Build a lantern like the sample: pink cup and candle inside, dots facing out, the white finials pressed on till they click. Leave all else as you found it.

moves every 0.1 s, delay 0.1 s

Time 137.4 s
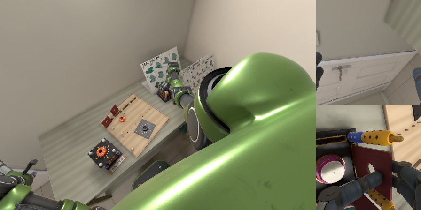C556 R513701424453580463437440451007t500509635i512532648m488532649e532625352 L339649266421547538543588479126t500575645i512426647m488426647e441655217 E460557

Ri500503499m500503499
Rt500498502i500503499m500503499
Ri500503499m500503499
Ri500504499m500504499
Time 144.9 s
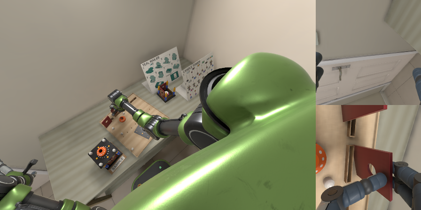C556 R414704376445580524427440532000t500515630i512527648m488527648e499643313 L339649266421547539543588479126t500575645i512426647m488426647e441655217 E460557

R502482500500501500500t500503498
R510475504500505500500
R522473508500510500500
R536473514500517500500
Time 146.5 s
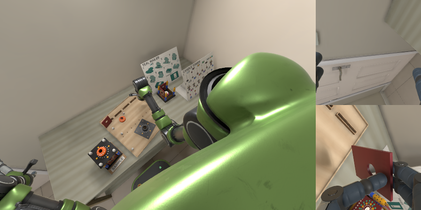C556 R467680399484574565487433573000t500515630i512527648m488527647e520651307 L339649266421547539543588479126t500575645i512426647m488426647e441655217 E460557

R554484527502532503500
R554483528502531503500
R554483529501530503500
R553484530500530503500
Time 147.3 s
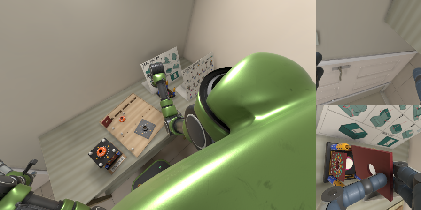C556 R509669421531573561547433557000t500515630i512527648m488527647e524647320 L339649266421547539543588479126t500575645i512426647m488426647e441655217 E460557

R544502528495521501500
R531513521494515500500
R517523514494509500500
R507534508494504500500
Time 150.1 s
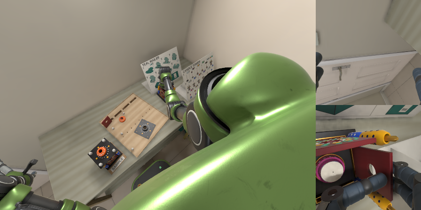C556 R526700434546581538564441550000t500515630i512527648m488527647e526638336 L339649266421547538543588479126t500575645i512426647m488426647e441655217 E460557

hold
hold
Rt500493505i500505500m500505500
Rt500493506i500507501m500507501
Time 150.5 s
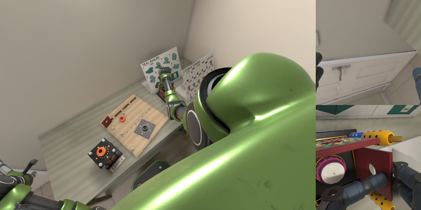C556 R526701434546581538564441550000t500515630i512527648m488527647e526638336 L339649266421547538543588479126t500575645i512426647m488426647e441655217 E460557

Rt500492506i500507501m500507501
Rt500492505i500506500m500506500
Rt500493504i500503499
Rt500496503i500503499m500503499
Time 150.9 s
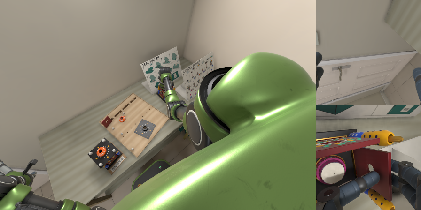C556 R526701434545581538564441550012t500505637i512534648m488535648e526638336 L339649266421547538543588479126t500575645i512426647m488426647e441655217 E460557

Ri500503499m500503499
Ri500504499m500504499
Ri500504499m500504499
Ri500504499
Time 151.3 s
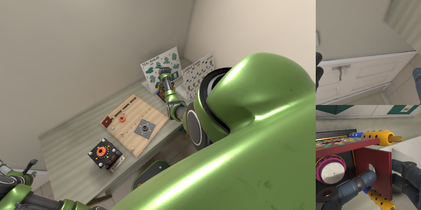C556 R526701434546581538564441550019t500502640i512538647m488538647e526638336 L339649266421547538543588479126t500575645i512426647m488426647e441655217 E460557

hold
Rm500501500
hold
hold
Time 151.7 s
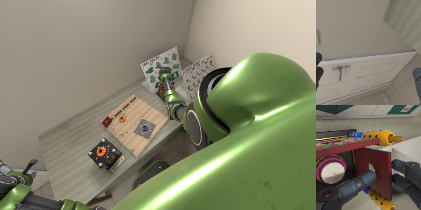C556 R526701434546581538564441550021t500502640i512541646m488541647e526638336 L339649266421547538543588479126t500575645i512426647m488426647e441655217 E460557

hold
R500489499
R500479499
R499470498500499500500
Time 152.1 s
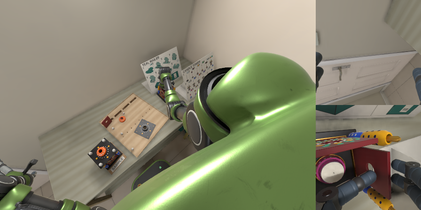C556 R526700434546581538564441550021t500502640i512541646m488541647e526638336 L339649266421547538543588479126t500575645i512426647m488426647e441655217 E460557

R496467495500498500500
R486471488500494500500
R475478480500489500500
R462487470500484499500
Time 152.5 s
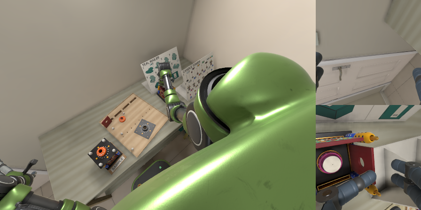C556 R524690433544581539562441551021t500502640i512541646m488541647e526639335 L339649266421547538543588479126t500575645i512426647m488426647e441655217 E460557

R453492465500480499500
R449496462500478499500
R449498461500477500500
R450500462500477500500
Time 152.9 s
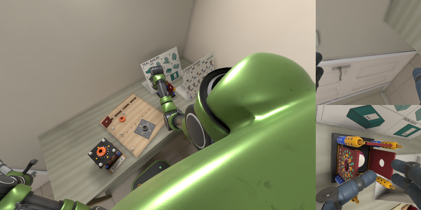C556 R507686420533580549547440565021t500502640i512541646m488541647e523645324 L339649266421547538543588479126t500575645i512426647m488426647e441655217 E460557

R452501463500477500500
R453502465500477500500
R454502465501477501500
R455502466502477501500
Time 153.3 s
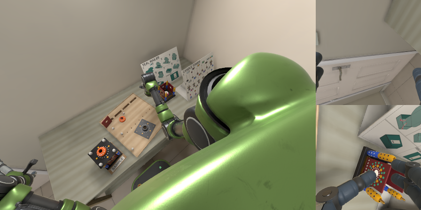C556 R489687408518580557526440576021t500502640i512541646m488541647e520649314 L339649266421547538543588479126t500575645i512426647m488426647e441655217 E460557

R455501466502477501500
R456501467501476500500
R456502467501476500500
R456501467500476500500
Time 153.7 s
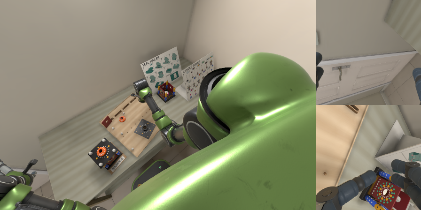C556 R472687396501579561504439579021t500502640i512541646m488541647e520651306 L339649266421547538543588479126t500575645i512426647m488426647e441655217 E460557

R455502467500477500500
R455501467500477500500
R455501468500477500500
R456501468500477500500
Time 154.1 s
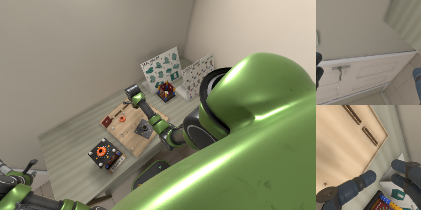C556 R456688385484579560481438576021t500502640i512541646m488541647e518652302 L339649266421547538543588479126t500575645i512426647m488426647e441655217 E460557

R455501468499477500500
R454501467499477499500
R453501467499476499500
R453502467499476499500
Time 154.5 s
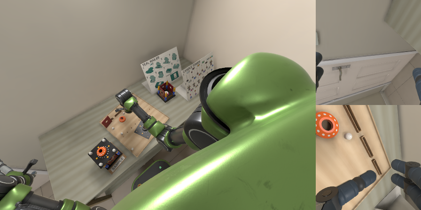C556 R441689375470579554463439570021t500502640i512541646m488541647e515651301 L339649266421547538543588479126t500575645i512426647m488426647e441655217 E460557

R452502466499476500500
R450502465499477500500
R449503465500477500500
R451505466500479500500
